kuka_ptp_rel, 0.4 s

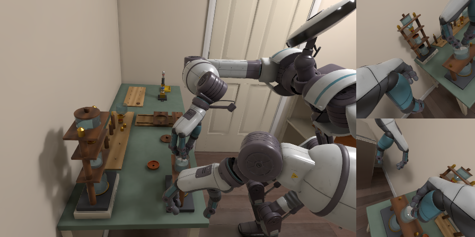R joints 117 13 -82 108 55 -77 59, 647 239 204, 3 1 -100, 80 60 3, 1, tips 21 46 153, 34 67 155, 9 68 155. L joints 85 88 -50 116 81 -58 15, 645 470 196, 1 1 -100, -97 26 0, 62, tips 21 -17 153, 34 -99 155, 9 -99 155. Torso joints 384. Base. Camera 745 845 679, -10 -87 -49, -99 7 8

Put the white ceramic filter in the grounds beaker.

R: PTP_REL {A1 -0.17, A2 0.06, A3 -0.38, A4 -0.01, A5 -0.29, A6 0.35, A7 0.14}
R: GRIP(0.0)
L: GRIP(62.3)
